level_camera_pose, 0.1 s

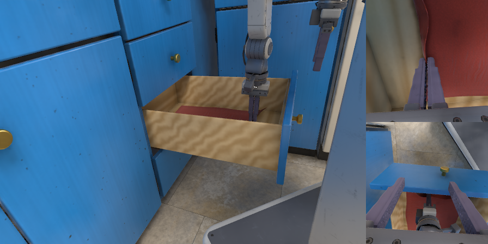R 359 200 636, -6 100 4, -44 1 -90, 78. L 199 396 693, -4 100 2, -90 -4 43, 2. Camera 742, -6 48 88, 99 12 0
R590550409494600504456501410078 L550599423496600502410496543002

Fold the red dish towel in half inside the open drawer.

L550599423496600502410496543000
